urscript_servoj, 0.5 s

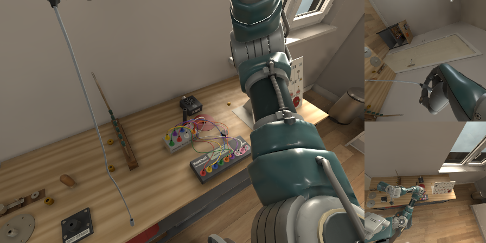R joints 97 35 -27 119 94 -94 -4, 385 -33 693, 59 16 -79, 9 96 27, 1, tips 17 34 106, 18 56 108, 7 45 62, -10 43 56, -22 41 51. Torso joints 782. Base. Camera 120 -43 740, 56 -33 -76, -51 -86 0
servoj([1.7011, 0.6036, -0.4704, 2.0734, 1.6340, -1.6451, -0.0641])
rq_move(251)
set_thumb([0.017, 0.034, 0.106])
set_index([0.018, 0.056, 0.108])
set_middle([0.007, 0.045, 0.062])
set_ring([-0.010, 0.043, 0.056])
set_little([-0.022, 0.041, 0.051])
set_torso([0.782])
set_base([0.000, 0.000, 0.0000])

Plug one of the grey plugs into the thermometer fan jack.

rq_move(255)
set_thumb([0.018, 0.042, 0.103])
set_index([0.019, 0.049, 0.104])
set_ring([-0.010, 0.043, 0.055])
set_little([-0.021, 0.041, 0.052])
set_base([0.000, 0.000, 0.0001])
